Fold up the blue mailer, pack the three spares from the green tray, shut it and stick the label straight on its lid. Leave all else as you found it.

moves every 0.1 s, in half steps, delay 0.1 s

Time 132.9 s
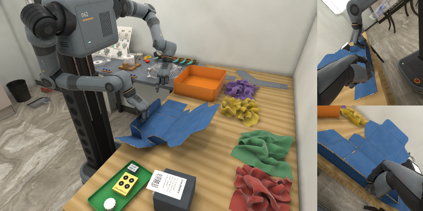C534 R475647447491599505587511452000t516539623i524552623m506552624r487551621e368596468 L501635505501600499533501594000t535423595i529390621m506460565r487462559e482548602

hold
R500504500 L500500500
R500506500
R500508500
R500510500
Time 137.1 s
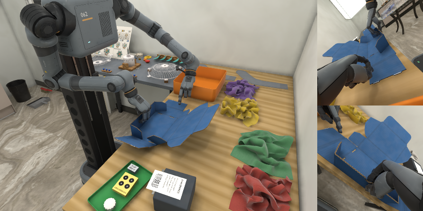C534 R476647446486599508586516452000t517538623i524552623m506552624r487551620e372598468 L534652490495599487532514594000t535423595i530390621m506460565r487462559e494572579

L568514458
L552512453
L520510453
L487508459
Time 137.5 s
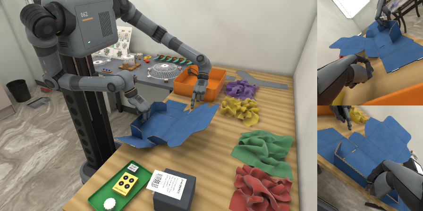C534 R476647446486599508586516452000t517538623i524552623m506552624r487551620e372598468 L549655481495599487532514594000t535423595i530390621m506460565r487462559e501575562

L461506487e488502525
L446502514e480496554
R499510503 L442492523
L440484515
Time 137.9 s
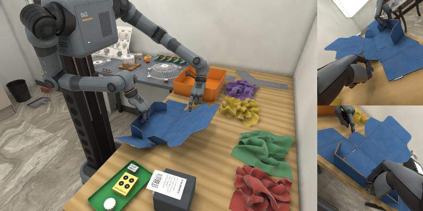C534 R476647446486599508586516452000t517538623i524552623m506552624r487551620e372598468 L542655478495599487532514594000t535423595i529391621m506460565r487462559e499575565

L442478498
L442478481
L445484466i500497499
L455490456
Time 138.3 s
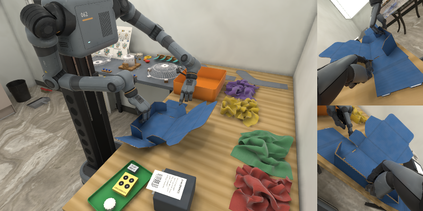C534 R476647446486599508586516452000t517538623i524552623m506552624r487551620e372598468 L529650479495599486531514594000t535423595i529391621m506460565r487462559e495574575

L467500452
L479510452i500498499
Re501498506 L489514463
L494512472
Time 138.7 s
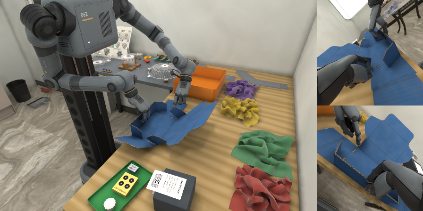C534 R476647446486599508586516452000t517538623i524552623m506552624r487551620e372598468 L521650469495599486532515594000t535423595i530390621m506460565r487462559e495576572

L496508484
L501504497
L506498511
L512492523
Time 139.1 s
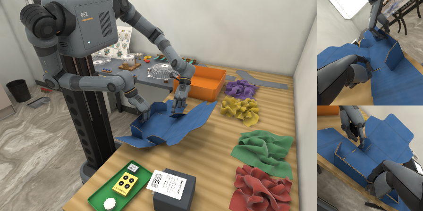C534 R476647446486599508586516452000t517538623i524552623m506552624r487551620e372597468 L520651466495599486532515594000t535423595i530389620m506460565r487462559e495578569

L519486542
L521482559i500501500
L512476576
L499472582503498501500
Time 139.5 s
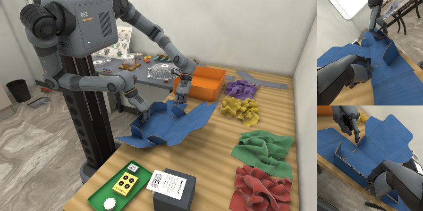C534 R476647446486599508586516452000t517538623i524552623m506552624r487551620e372597468 L523648474495599486532515594000t535423595i530389620m506460565r487462559e494574575

L491466571507492505500
L487462548510484510500
L489460526514478513500e500458530
L491460512518474515500e508462519
